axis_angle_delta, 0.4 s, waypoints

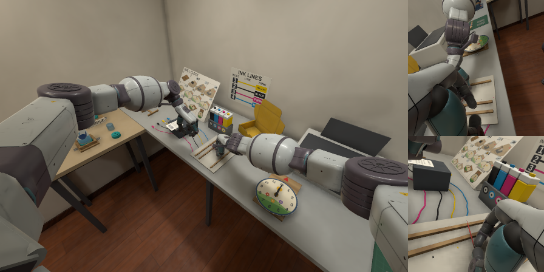R 799 222 12, 2 27 -96, 91 38 13, 0, tips 24 46 133, 28 68 136, 9 55 79. L 743 379 132, -13 0 -99, 2 100 0, 4, tips 24 -40 133, 26 -76 136, 9 -54 93. Base. Camera 151 33 717, 69 29 -66, 39 -92 0

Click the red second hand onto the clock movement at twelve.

right position: -0.1 -0.2 1.9; rotation: -0.01 -0.02 -1.00 0.8; thumb: 0.1 0.3 -0.1; index: 0.1 -0.4 -0.2; middle: 0.0 0.0 0.0
left gripper: 0.4; thumb: 0.0 0.1 0.0; index: 0.0 0.0 0.0; middle: 0.0 0.0 -0.1
base: 0.0 0.0 0.0
